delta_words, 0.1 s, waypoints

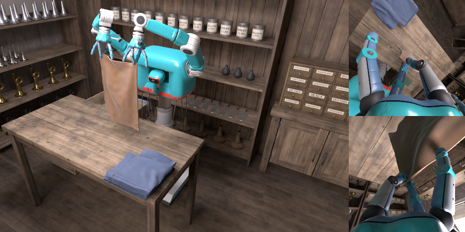R -397 446 1430, -16 96 -25, -48 -29 -82, 0, tips 0 -8 126, 76 0 122, 0 5 127, -75 0 122. L -194 442 1314, -14 96 -25, -49 -29 -82, 0, tips 0 5 125, 75 0 122, 0 -3 127, -75 0 122. Base. Camera 1774, 2 50 86, 100 -3 0

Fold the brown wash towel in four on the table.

R left 10 down 20 near 30 tipnear 1 cw 1 open 1t500533475i500500500m500455461r500500500 L left 10 down 30 near 30 tipnear 1 tipleft 1t500471476i500500500m500544461r500500500 B500500499
